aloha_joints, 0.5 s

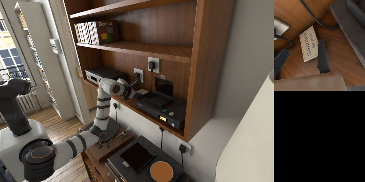R joints 71 -13 93 -11 -108 -162, 594 -155 520, 84 4 -55, -14 -95 -28, 96. Torso joints 790. Camera 130 -689 892, 57 69 -44, 75 -66 -7
[1.241, -0.231, 1.630, -0.192, -1.878, -2.832, 1.00, 0.790]

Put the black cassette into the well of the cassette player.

[1.297, -0.320, 1.553, -0.295, -1.882, -2.845, 1.00, 0.790]
